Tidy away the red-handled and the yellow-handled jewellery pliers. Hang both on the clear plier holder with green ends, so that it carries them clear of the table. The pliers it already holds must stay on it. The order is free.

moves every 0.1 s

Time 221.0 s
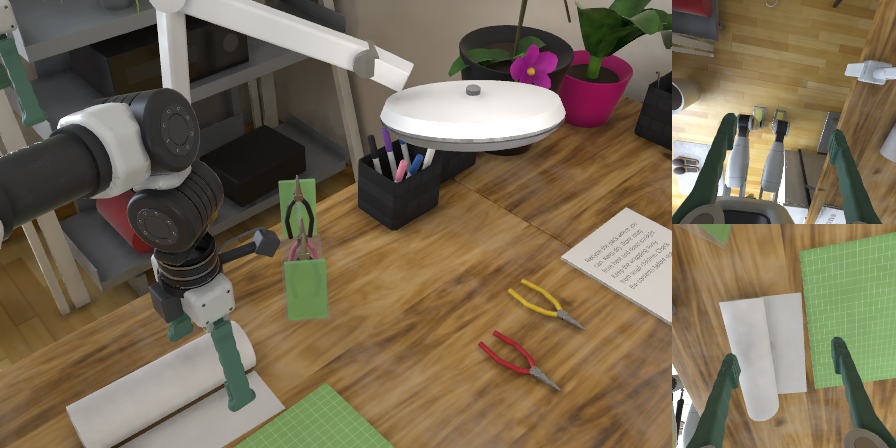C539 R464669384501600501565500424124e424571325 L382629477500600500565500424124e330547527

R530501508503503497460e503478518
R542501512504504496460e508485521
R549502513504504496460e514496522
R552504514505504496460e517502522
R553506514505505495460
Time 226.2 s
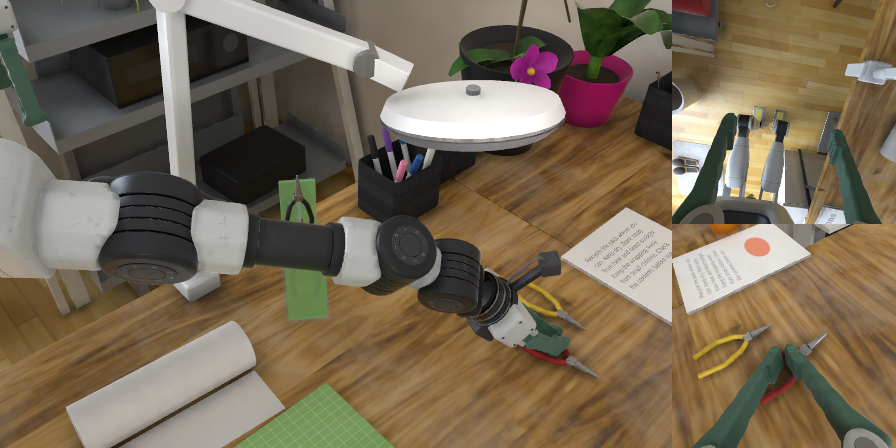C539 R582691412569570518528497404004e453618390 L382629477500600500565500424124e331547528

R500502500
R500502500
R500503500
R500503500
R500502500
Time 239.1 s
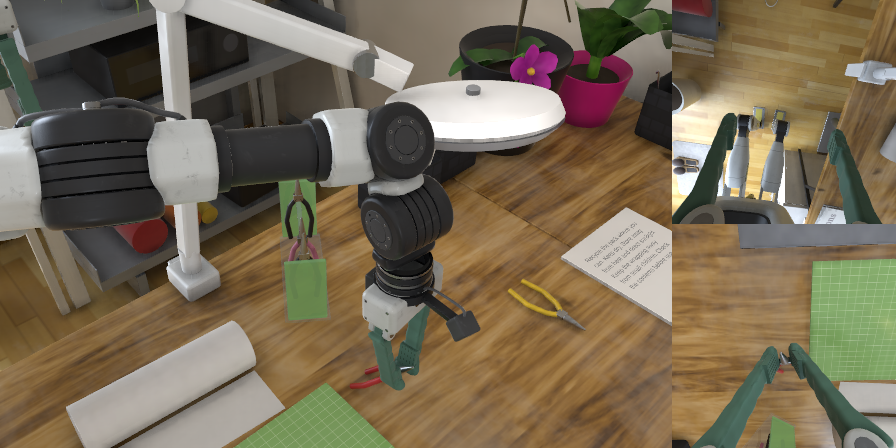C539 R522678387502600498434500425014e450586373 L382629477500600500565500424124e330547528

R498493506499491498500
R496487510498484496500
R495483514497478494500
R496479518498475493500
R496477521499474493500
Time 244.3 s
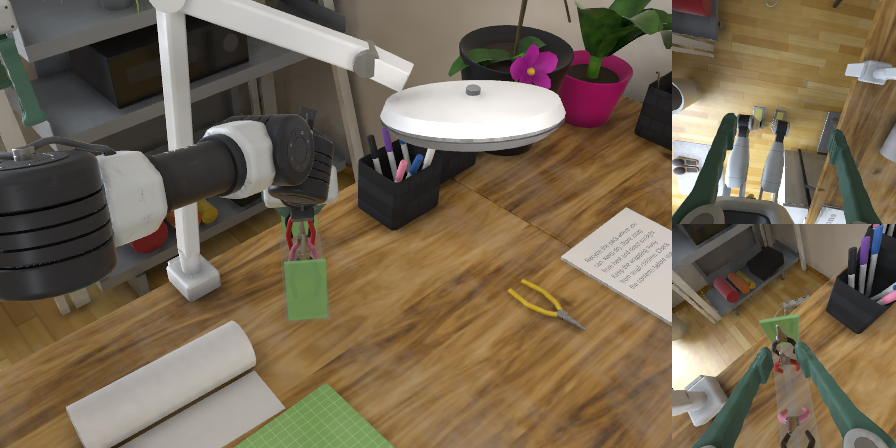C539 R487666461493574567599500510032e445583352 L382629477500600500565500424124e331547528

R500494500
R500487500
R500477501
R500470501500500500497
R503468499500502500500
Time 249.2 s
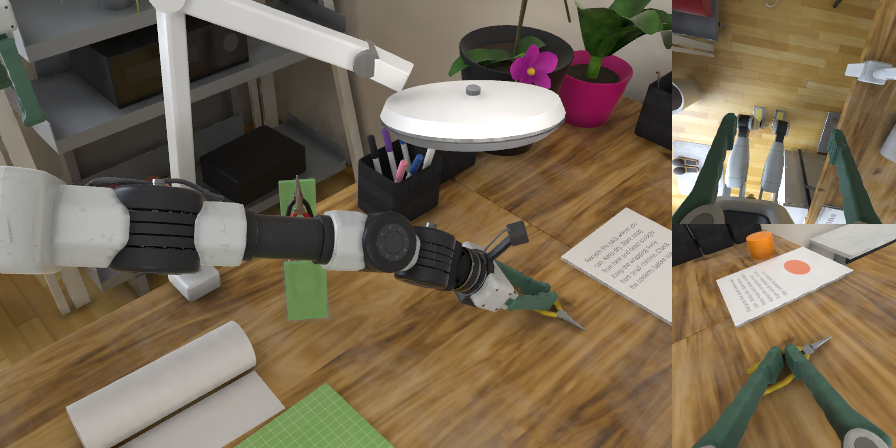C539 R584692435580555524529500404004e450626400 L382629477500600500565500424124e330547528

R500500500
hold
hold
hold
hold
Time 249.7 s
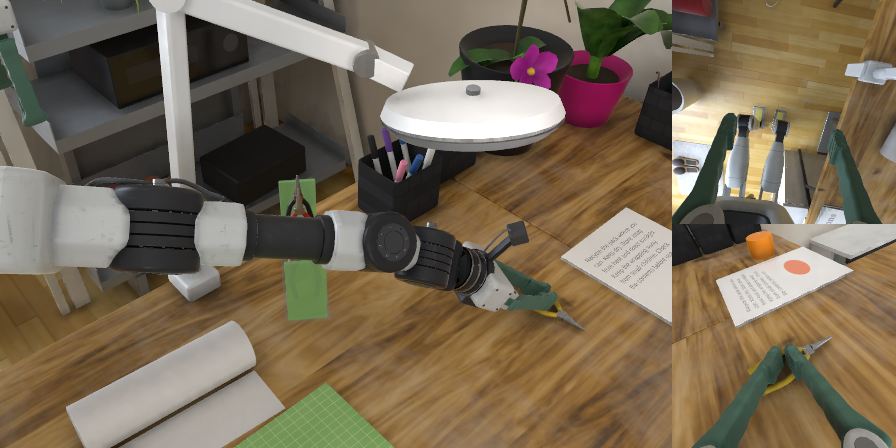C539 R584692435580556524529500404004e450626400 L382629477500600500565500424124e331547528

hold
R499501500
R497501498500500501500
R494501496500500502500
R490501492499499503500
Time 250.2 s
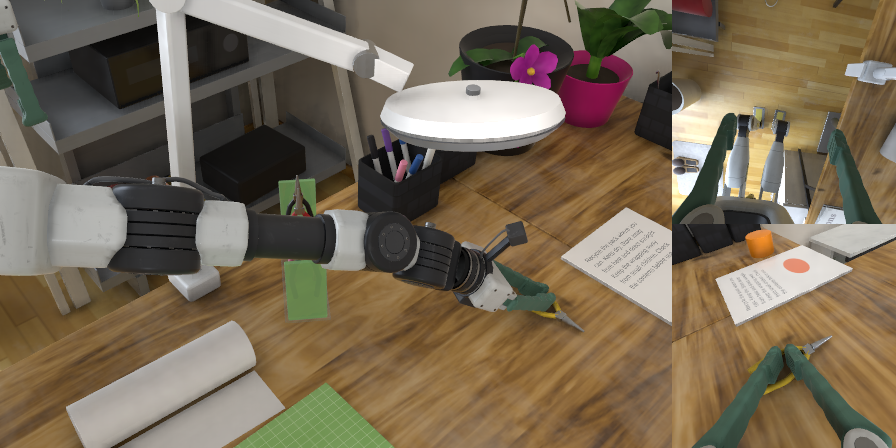C539 R583692435579556524529500404004e452623396 L382629477500600500565500424124e331547528

R486501490499498504500
R483500488499498505500
R482500488498498504500
R480500487498497504500
R479500485499497505500
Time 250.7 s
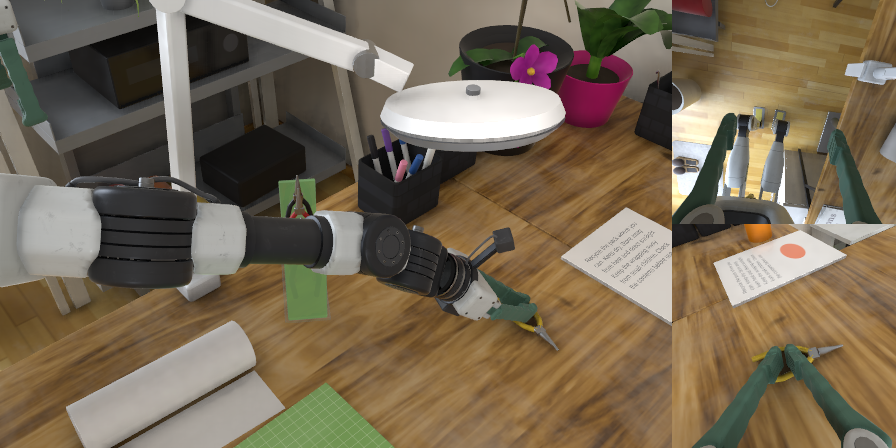C539 R573692428574563525533499406004e453611379 L382629477500600500565500424124e331547528

R477500484499497506500
R476501484498496505500
R476501484499496503500
R476501484500496503500
R476500484500496502500
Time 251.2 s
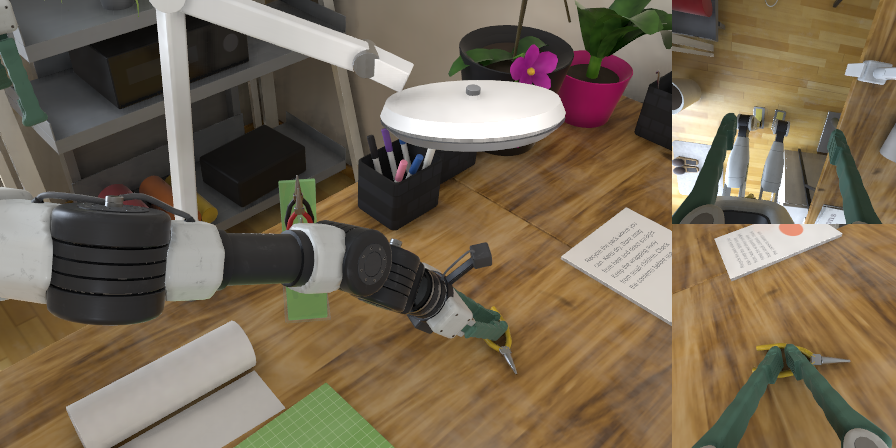C539 R560692420567568528539500408004e450604362 L382629477500600500565500424124e330547528

R476499484500496501500
R475500484500495501500
R476500484500494501500
R476500484500493501500
R475501484500492501500
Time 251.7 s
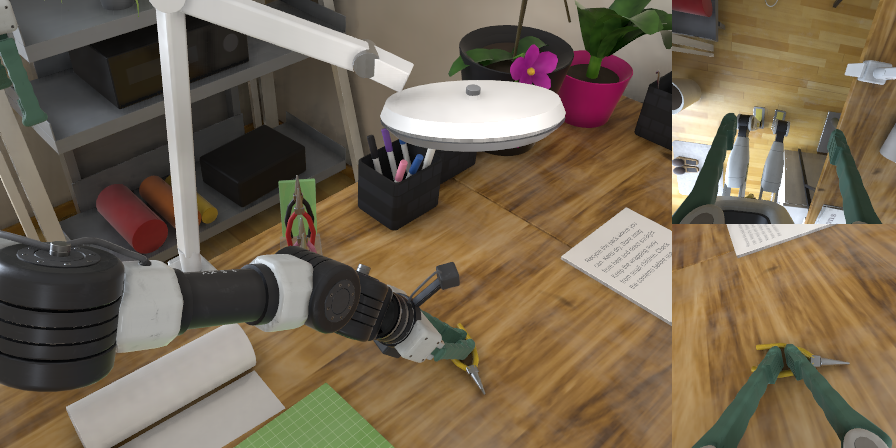C539 R546692411563570534547500412004e444602343 L382629477500600500565500424124e330547528

R475500484500491500500
R476499485500490500500
R476500485500490501500
R475501484500490501500
R475501484500490501500
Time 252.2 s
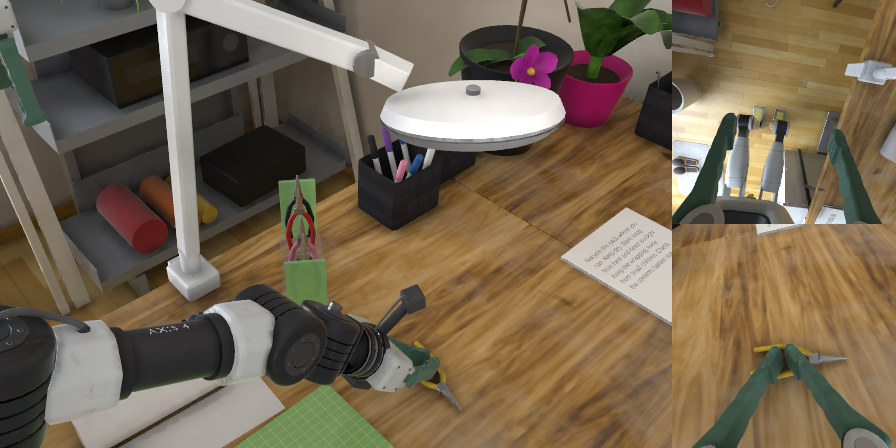C539 R533692402556570544562500422004e434605327 L382629477500600500565500424124e331547528

R475502484500490501500
R476501485500491501500
R478501486500492501500
R484502490500493501500
R490502494
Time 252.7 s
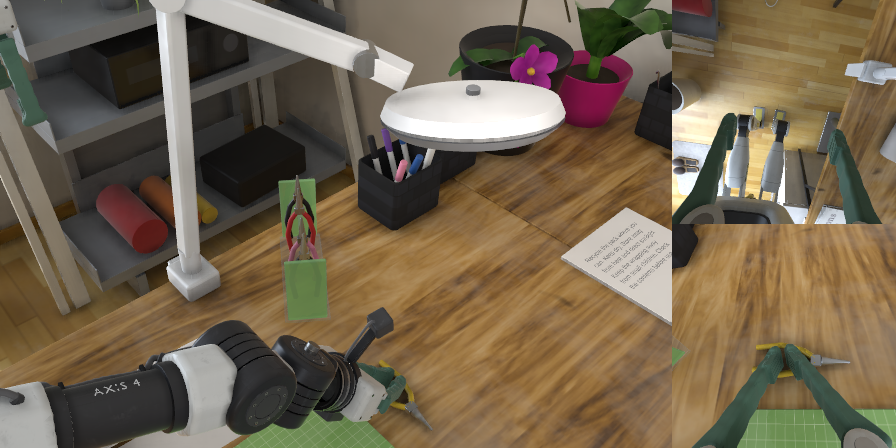C539 R521692395547571553574500433004e424610316 L382629477500600500565500424124e330547528

R495502496500498500500
hold
hold
hold
hold
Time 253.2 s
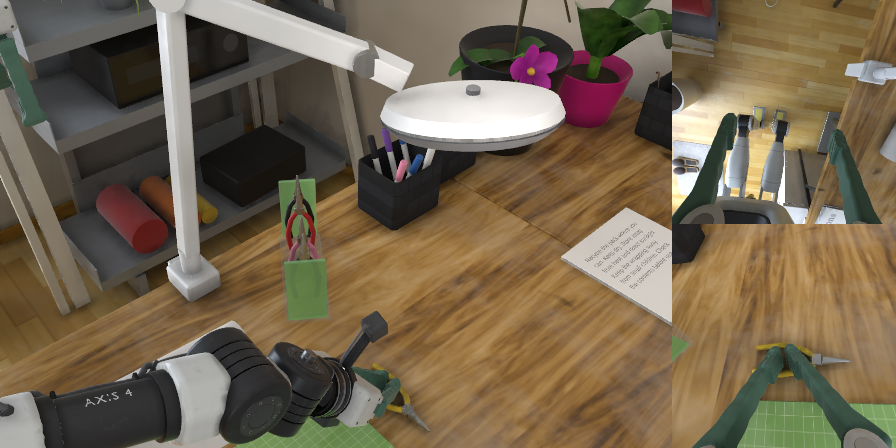C539 R519692394547570554575500434004e422611315 L382629477500600500565500424124e331547527

R500497500
R501493499499501501509
R503487499499505502500
R505485497497510503518
R509488495495516505500
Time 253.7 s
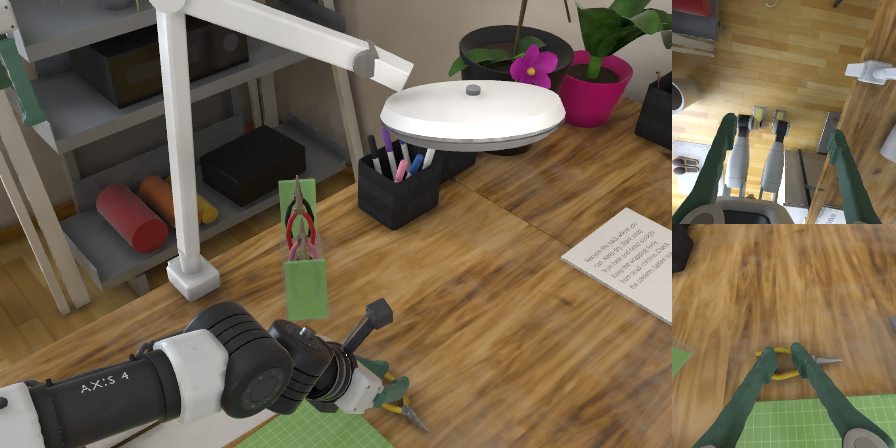C539 R521687393549574546568501426022e422611314 L382629477500600500565500424124e330547528

R513491493494522508510
R516496490494525510500
R518497489495526511510
R518498489496527512500
R516498490496527512500
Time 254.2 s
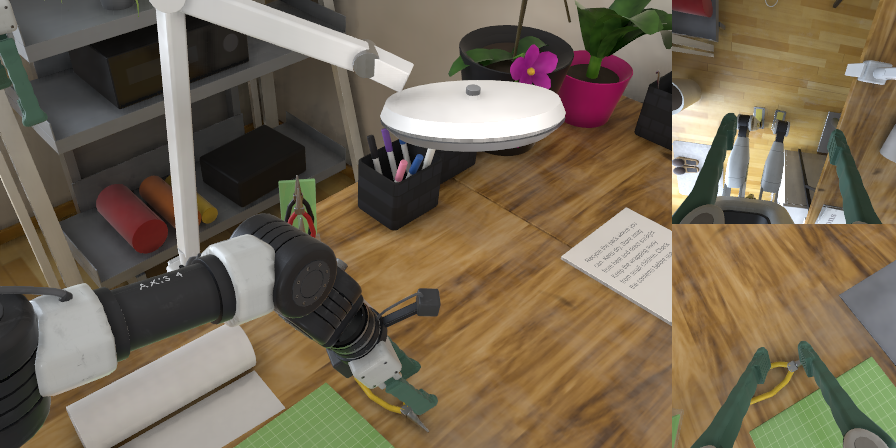C539 R529685387548586516526504404040e435600328 L382629477500600500565500424124e331547527

R513499492497527512500
R509499493498527512500
R505499494498527512500
R502500495499527511500e518495546
R498501496500527511500e516502544
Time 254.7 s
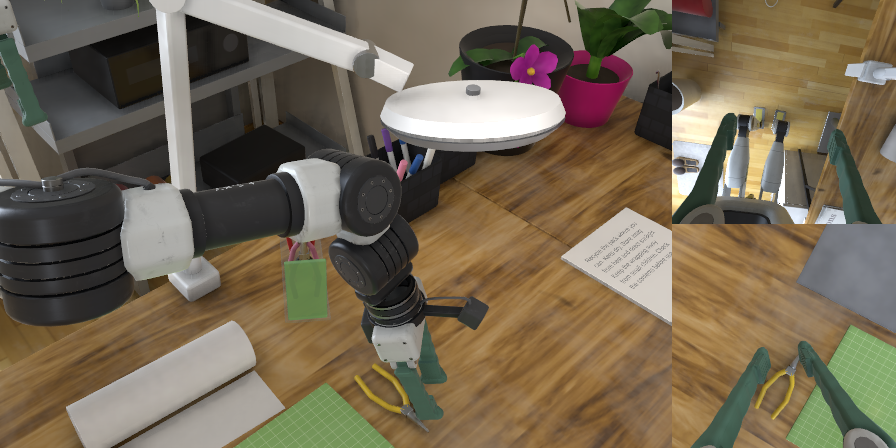C539 R533684384529595494475502403040e447591353 L382629477500600500565500424124e331547527

R495502496502527511500e512503543
R493502498503527510500e510504541
R491503499503527510500e509510541
R491506499504526509500e508515541
R492508499505523508500e505518539
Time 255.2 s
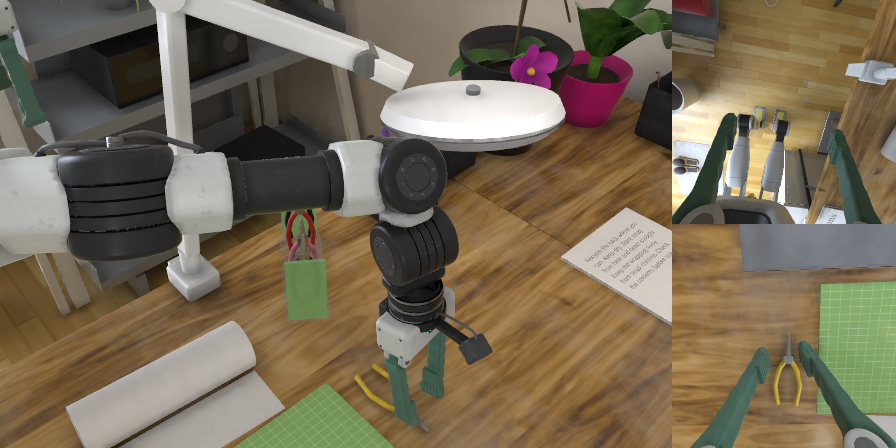C539 R529686383507599493431500428040e452596375 L382629477500600500565500424124e330548527

R495506500505517505500e503514530
R497506499503512503500e501511518
R499503499e500505508
R500502500500501501500e499501503
Re500499501
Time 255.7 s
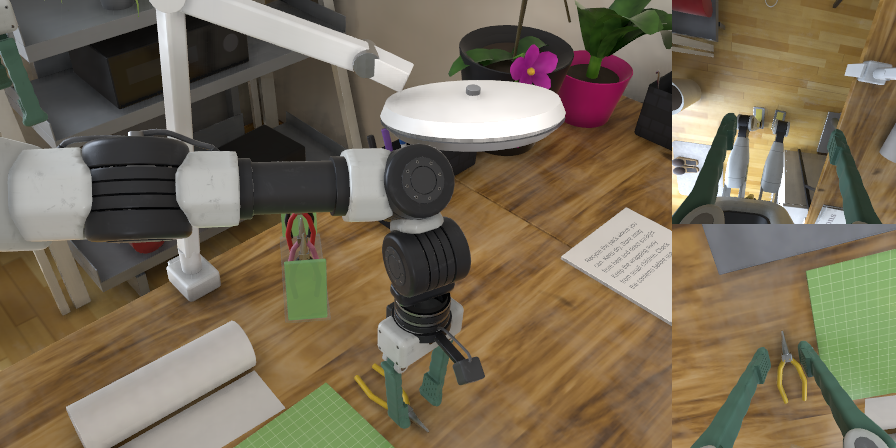C539 R527689383502600496421499439040e453601384 L382629477500600500565500424124e331547528

hold
hold
R500500499500500500490
R500502499500500499500
R500505499
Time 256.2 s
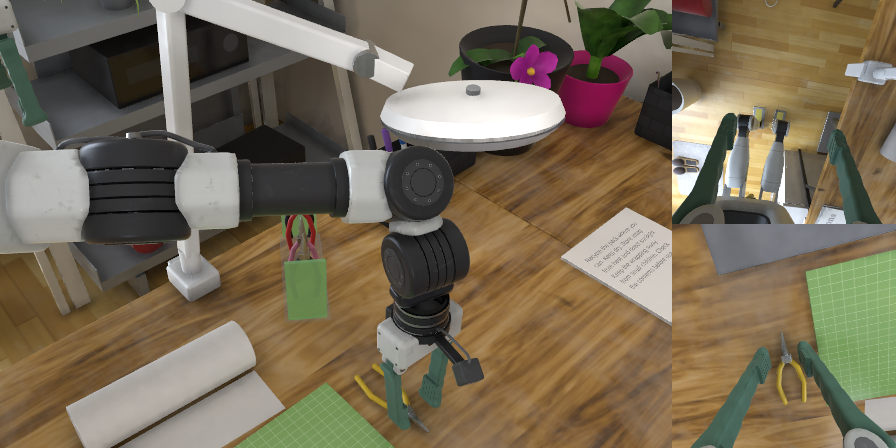C539 R527689382502600496421499439034e453600383 L382629477500600500565500424124e330547527

R500505499500499499500
R500505500e499495490
R500505500
R500506499
R500506500
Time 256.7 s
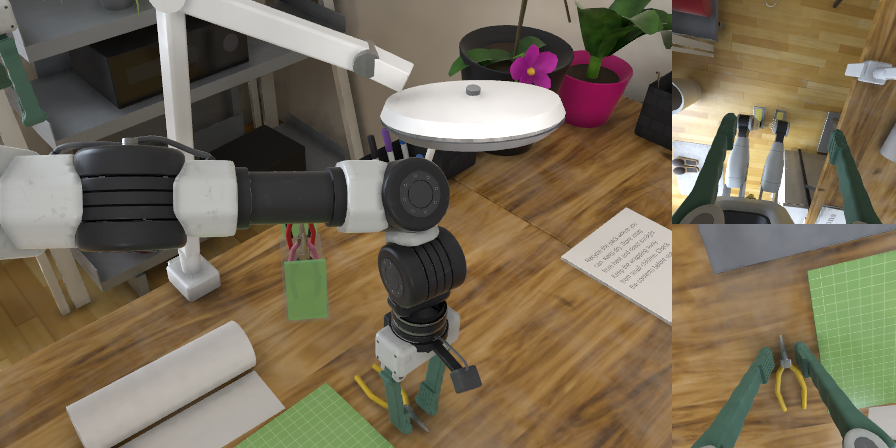C539 R527692382503600496422500438030e453600380 L382629477500600500565500424124e331547528

R500504500
R500503500
R500503500
hold
R500502500
R500503500
R500500500
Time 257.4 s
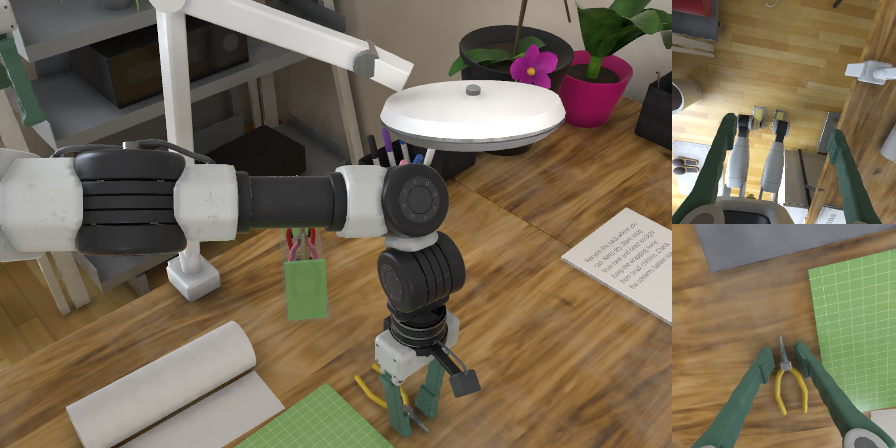C539 R527694382503600496421500438029e453601380 L382629477500600500565500424124e331547528

hold
hold
hold
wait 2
R500500500500500500485
hold
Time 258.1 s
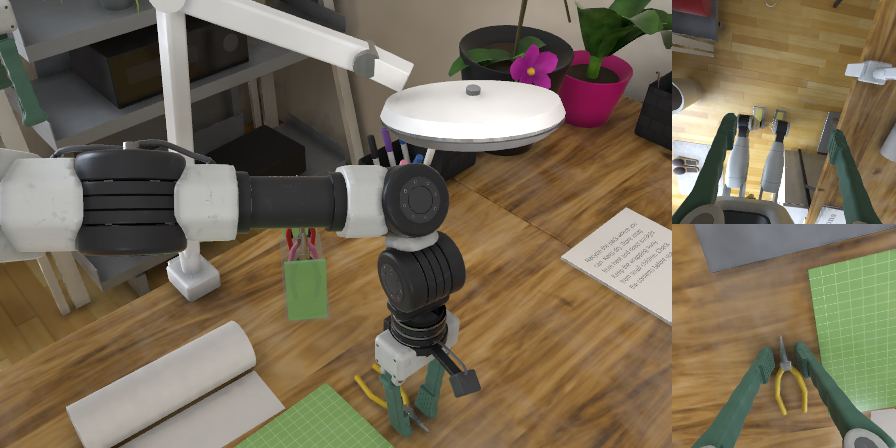C539 R527694382503600496422500438024e453600379 L382629477500600500565500424124e331547528

hold
hold
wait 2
R500497501
R500493501501500500500
R498487503
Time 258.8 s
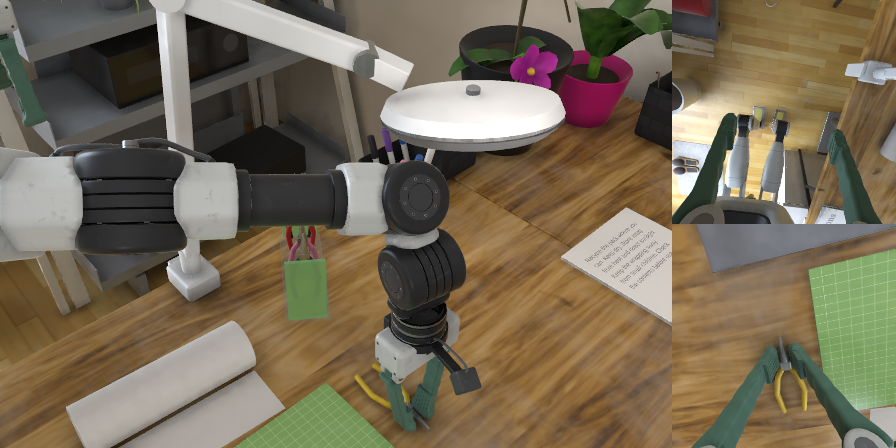C539 R527692382503600497422500438016e453600379 L382629477500600500565500424124e331547528

R496482504502500501500
R495480505502500502500
R494480507502500502500
R493482509
R492484508501500502500
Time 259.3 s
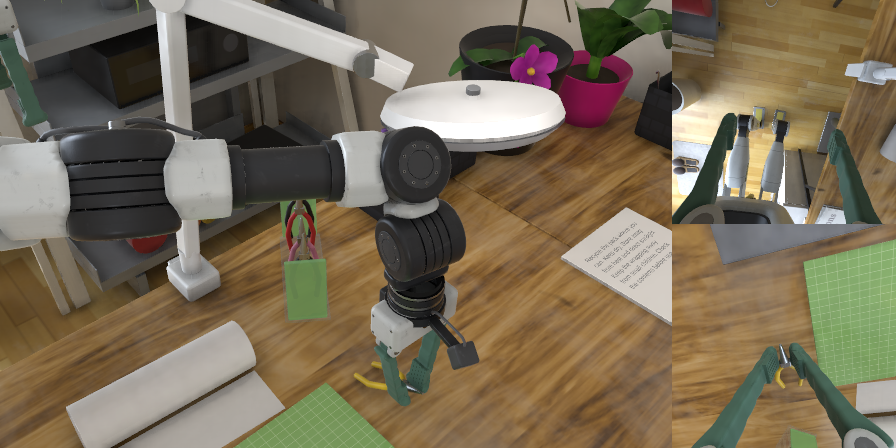C539 R525683385501600500422501438016e452593377 L382629477500600500565500424124e331547528

R493486508e498486500
R493489509501500501500e497488495
R494492506501500501500e498492496
R497496503501500501500
R498499502
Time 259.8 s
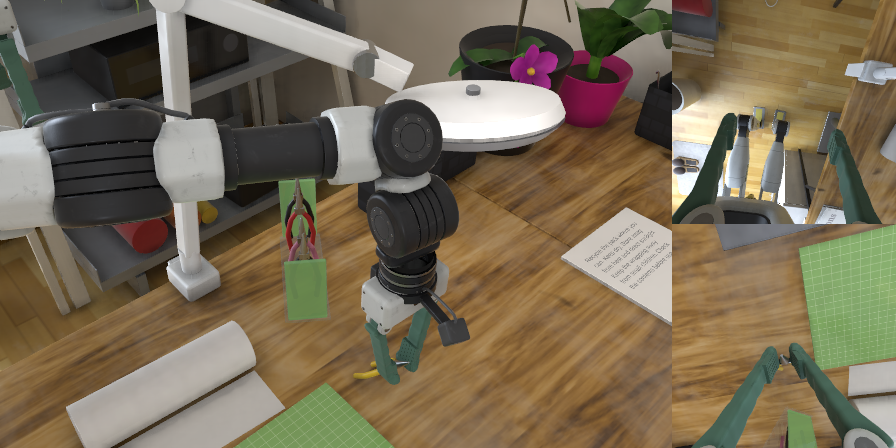C539 R522677389499600501422500438016e451588376 L382629477500600500565500424124e331547528

hold
hold
R500500499500500500492
R500500499500500500492
R500500500500500500492
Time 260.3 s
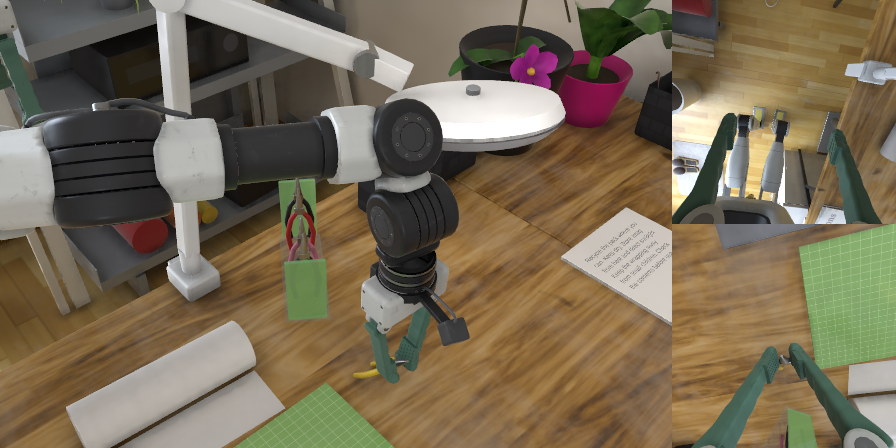C539 R521677389499600502422500438015e451588376 L382629477500600500565500424124e331547528

hold
hold
hold
R499497501500496499500
R498495503499491499500
R497490504498484498500
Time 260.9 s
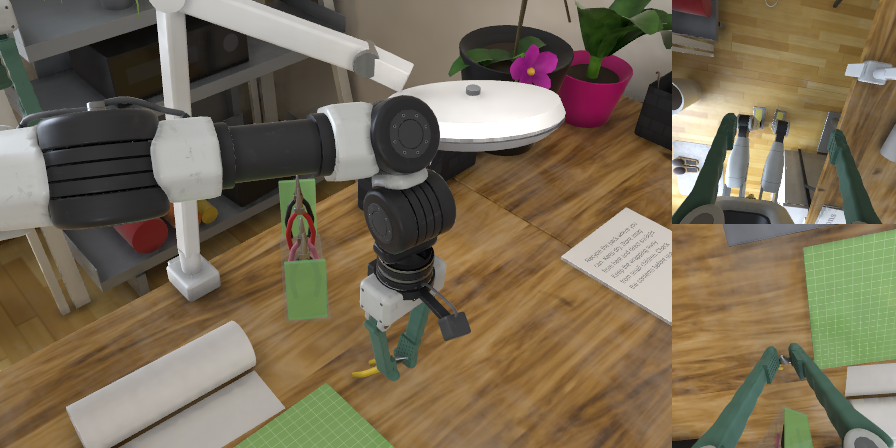C539 R521676390500600501426501433014e451586375 L382629477500600500565500424124e330547528

R497486506497478496500
R497483507497475495500
R497482508498474495500e491478484
R497480510498473494500
R497479513499473493500
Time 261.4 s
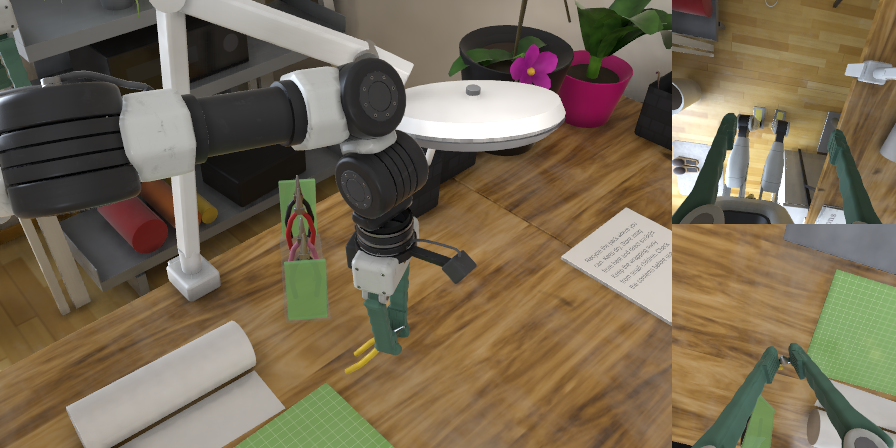C539 R520667394510599498465502406014e446576366 L382629477500600500565500424124e331547528

R497479516499474492500
R498479519500474492500
R498477524501474491500
R497477527502474490500
R496477532504474489500
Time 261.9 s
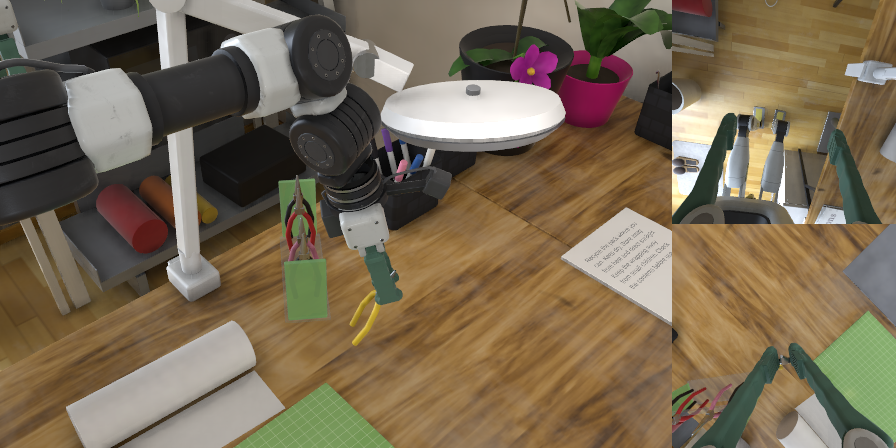C539 R518655406527596507515503401014e441569356 L382629477500600500565500424124e331547528

R494478536505475489500
R492478540506476489500
R490479543507475489500
R487480545507475489500
R484482544508475490500
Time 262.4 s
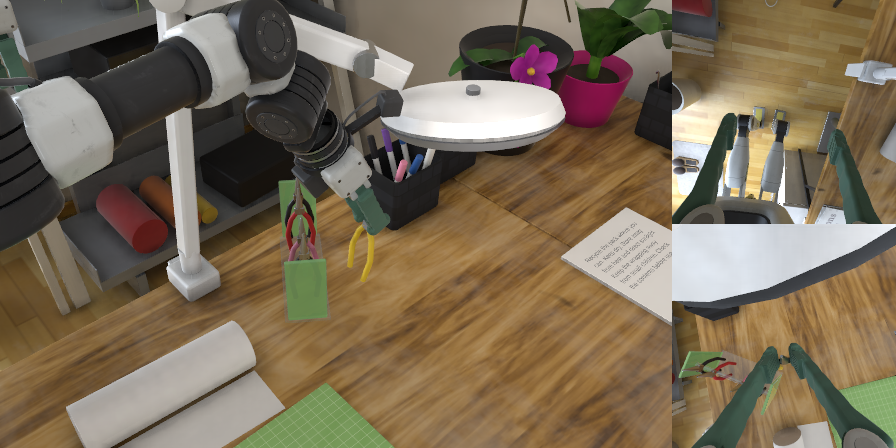C539 R514643428538587532559504419014e437569347 L382629477500600500565500424124e331547528

R480484541507474493500
R477487537506473495500
R475490531505472496500
R474492524504472497500
R474495516503472498500
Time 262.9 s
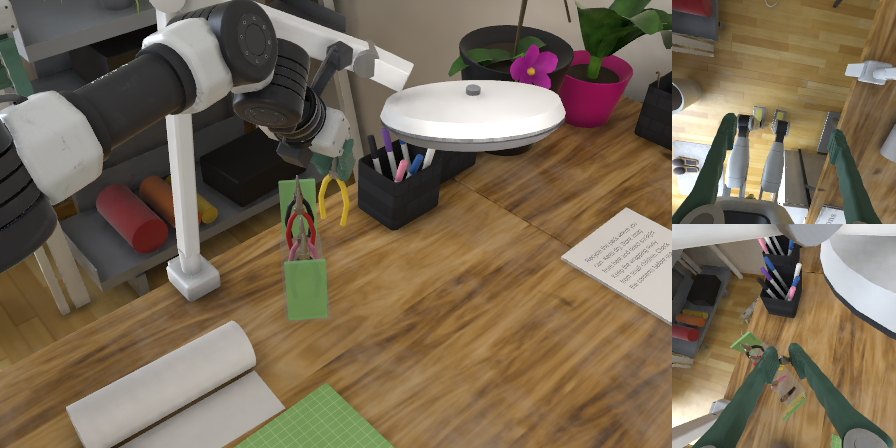C539 R501636447523579557591502459014e436571344 L382629477500600500565500424124e331547528

R475497510501472499500
R478499506501473499500
R481500504501476499500
R487501502501482500500
R493500501501488500500
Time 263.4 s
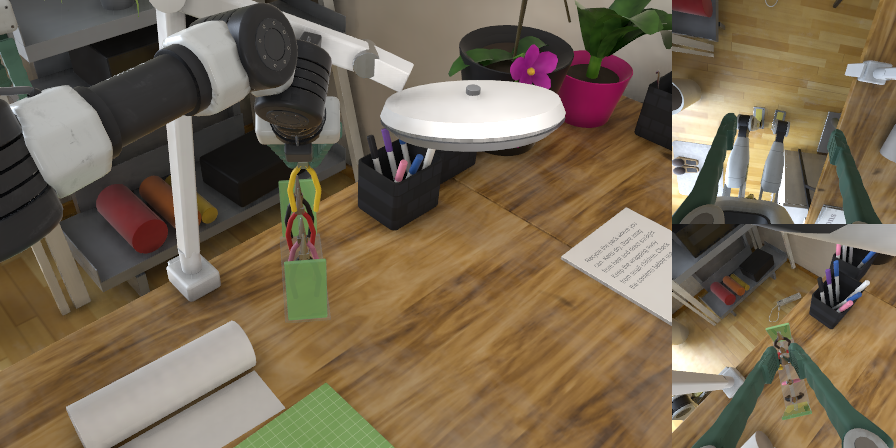C539 R490636451497578563600500504014e437570346 L382629477500600500565500424124e331547528

R497500501501494500500
R499500500500498500500
hold
hold
R499503501
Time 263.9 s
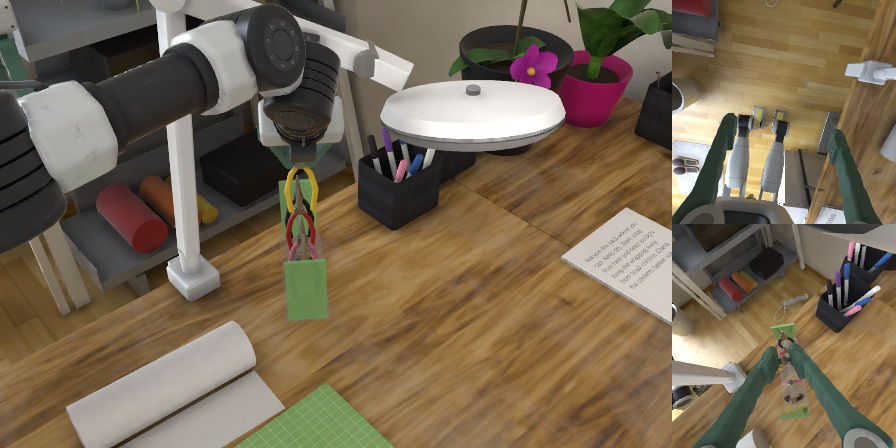C539 R489636451493577563599500510014e438569348 L382629477500600500565500424124e331547528

R498508503
R498515503499500499500
R499521503
R499527502
R500530500
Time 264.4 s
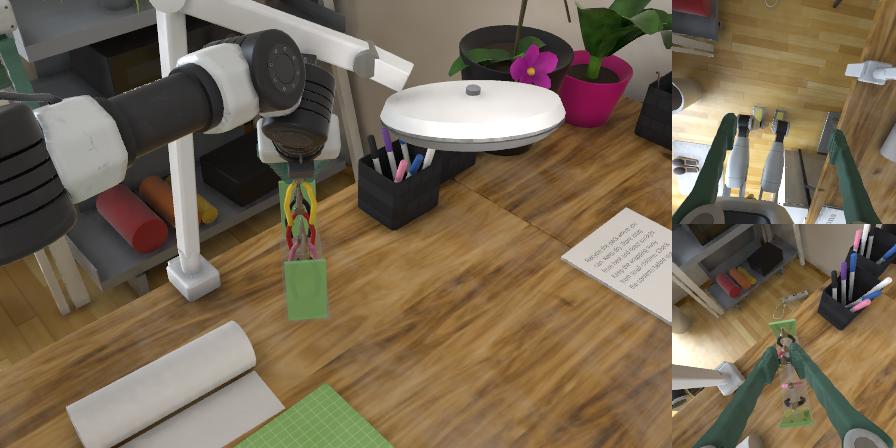C539 R488645452494578562599500510014e439573348 L382629477500600500565500424124e331547528

R500531499
R500531499
R500529500
R500525500
R499518500
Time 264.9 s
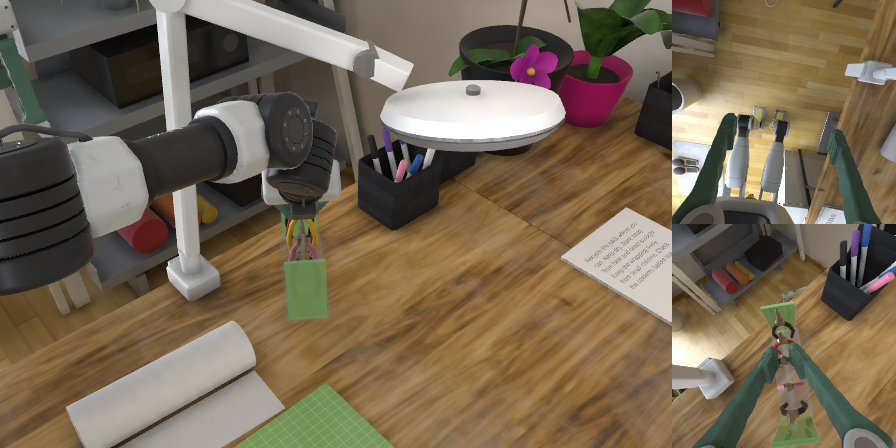C539 R488661452494578562599500510014e442579349 L382629477500600500565500424124e331547528

R500512500
R500507499
R500504500
hold
R500501500500500500517
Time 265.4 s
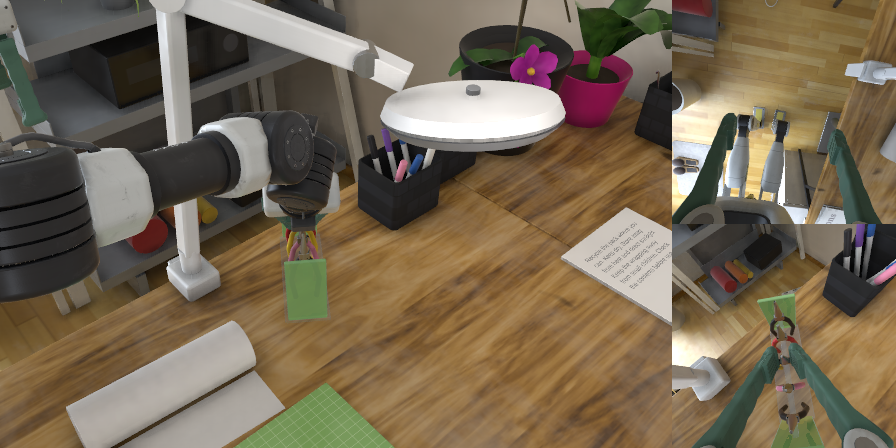C539 R488665452494578563599500510014e442580349 L382629477500600500565500424124e331547528

hold
hold
hold
hold
hold
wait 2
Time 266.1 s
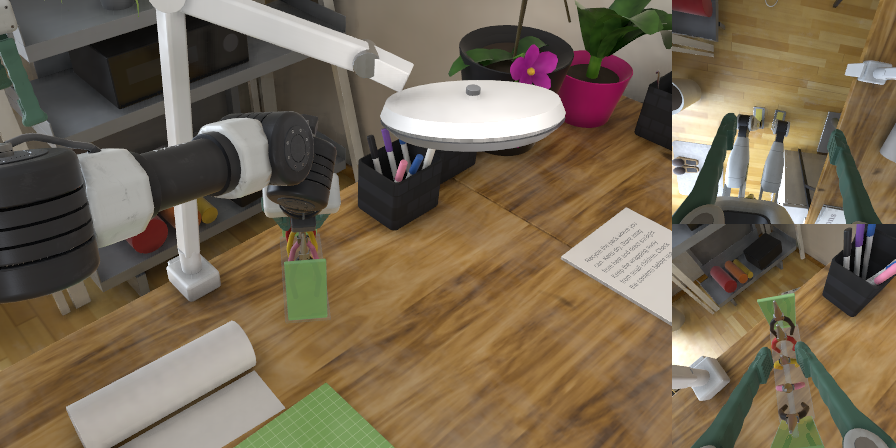C539 R488665452494578563599500510032e442581349 L382629477500600500565500424124e331547528

R500495500
R500489500e499499499
R500480500e497494498
R500474499500500500508e496491499
R500470499e495489497
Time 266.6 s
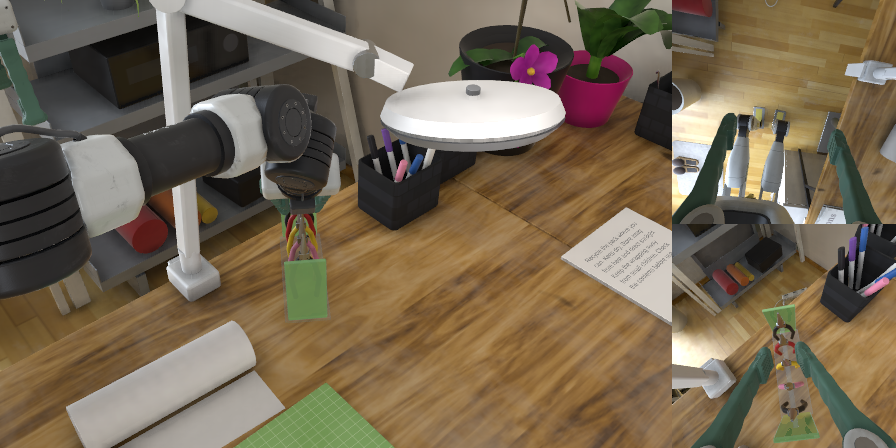C539 R488656452494578563599500510034e441578348 L382629477500600500565500424124e331547528

R501470496499500500522e495489497
R502472488
R502476480500499500509
R503479475
R503482473
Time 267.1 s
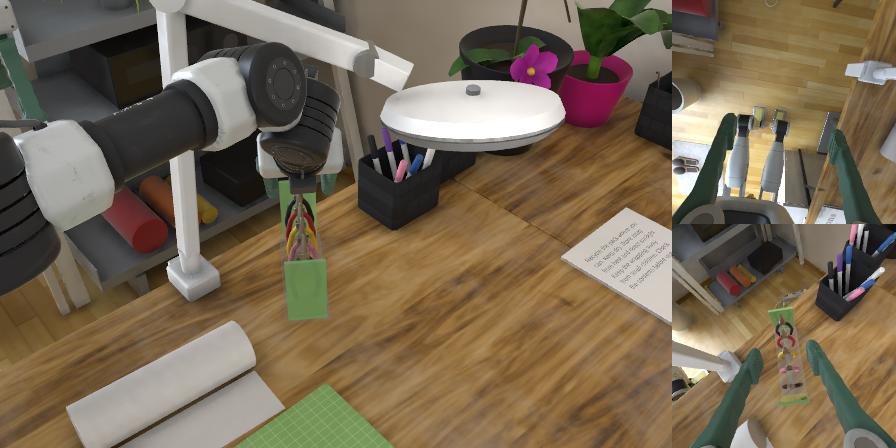C539 R489642443494578563599499511060e437574342 L382629477500600500565500424124e330547528

R502487479
R501492487
R501497494499500501500
hold
hold
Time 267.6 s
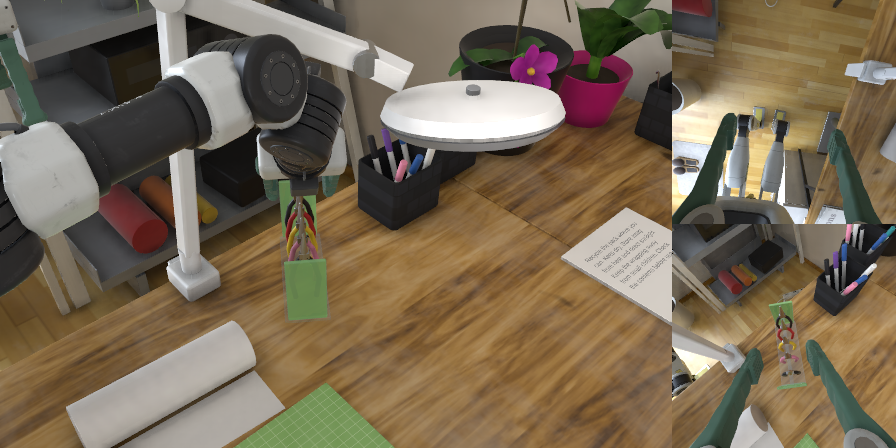C539 R490639437493578562599500511060e435574339 L382629477500600500565500424124e331547528

R500500500
hold
hold
hold
hold
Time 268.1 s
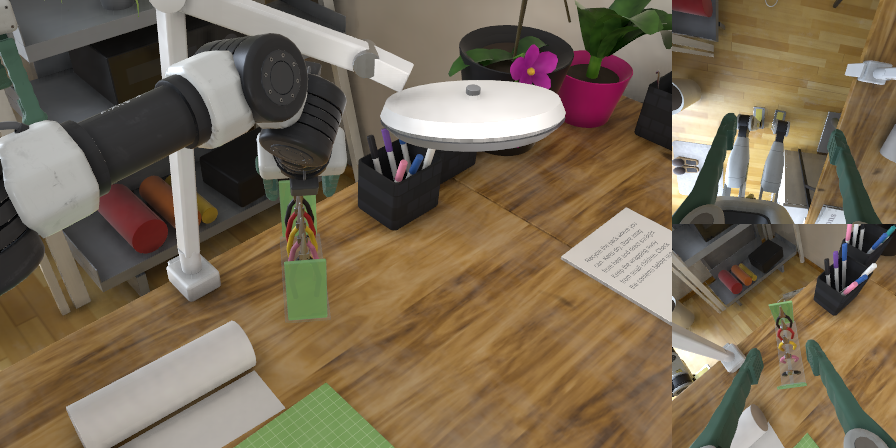C539 R490639437493578562599500511060e435574339 L382629477500600500565500424124e331547528

hold
hold
hold
hold
hold
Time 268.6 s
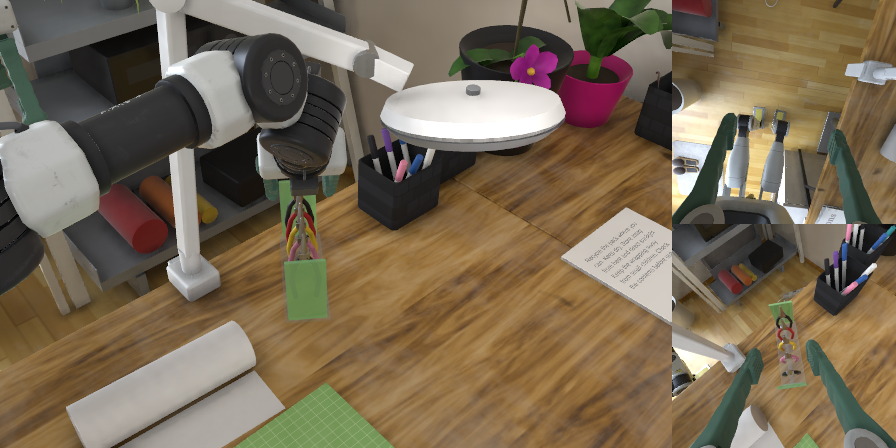C539 R490639437493578562599500511060e435574339 L382629477500600500565500424124e331547528

done
